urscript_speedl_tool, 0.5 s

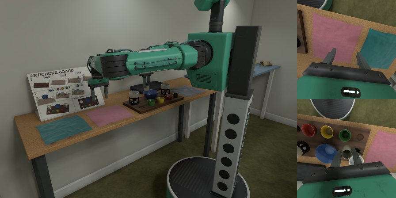R -14 367 1249, 1 100 1, -54 1 -84, 35. L -287 384 1057, 0 100 0, -76 0 -65, 68. Base. Camera 523, 0 35 94, 100 1 0

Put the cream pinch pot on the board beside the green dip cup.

speedl(in_tool([0.012, 0.131, 0.109, -0.01, 0.00, 0.02]), a=5) # right
rq_move(186) # right
speedl(in_tool([0.000, 0.001, 0.000, 0.00, 0.00, 0.00]), a=5) # left
rq_move(97) # left
set_base([0.000, 0.000, 0.000])
